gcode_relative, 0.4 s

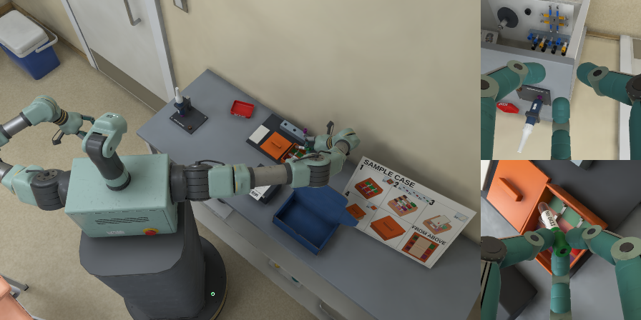R 353 -653 97, 37 40 -84, -57 -62 -54, 12, tips 0 -15 146, 12 6 145, -11 6 145. L 423 236 184, 12 -40 -91, 19 91 -38, 33, tips 0 25 147, 21 -12 146, -21 -12 146. Base. Camera -481 -303 1533, 49 -3 -87, -6 -100 1

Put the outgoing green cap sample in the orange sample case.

T1 G91 G1 X3.4 Y3.3 Z-23.8 A1.1 B0.2 C0.5 S0.0
T2 G91 G1 X0.0 Y0.0 Z0.0 A0.0 B0.0 C0.0 S33.5
